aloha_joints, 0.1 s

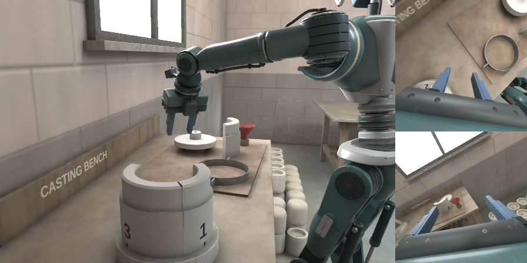R joints -33 28 76 134 -64 76 -26, 278 -388 385, 82 52 -22, 48 -85 -20, 110. L joints 84 124 -94 108 -75 59 -36, 256 579 233, 41 -10 -90, -25 -97 -1, 49. Torso joints 479. Base. Camera -453 1074 434, 76 -60 -23, -62 -79 1
[1.461, 2.170, -1.634, 1.882, -1.304, 1.034, -0.635, 0.45, -0.573, 0.487, 1.325, 2.340, -1.109, 1.332, -0.450, 1.00, 0.479, 0.000, 0.000, 0.000]

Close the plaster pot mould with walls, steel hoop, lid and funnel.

[1.472, 2.105, -1.639, 1.982, -1.373, 1.017, -0.525, 0.45, -0.573, 0.481, 1.320, 2.340, -1.111, 1.332, -0.457, 1.00, 0.481, 0.000, 0.000, 0.000]
